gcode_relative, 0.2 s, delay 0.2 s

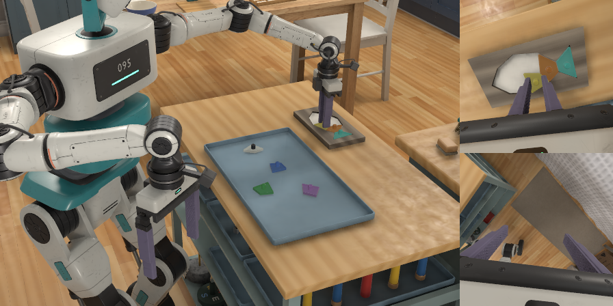R 524 -324 224, 0 0 -100, 0 -100 0, 128. L 409 646 34, 0 0 -100, 74 -67 0, 24. Base. Camera 1145 -1077 1032, -46 72 -52, 84 54 -1

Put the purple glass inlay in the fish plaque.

T2 G91 G1 X9.0 Y-27.2 Z19.5 A0.0 B-0.1 C4.7 S24.2
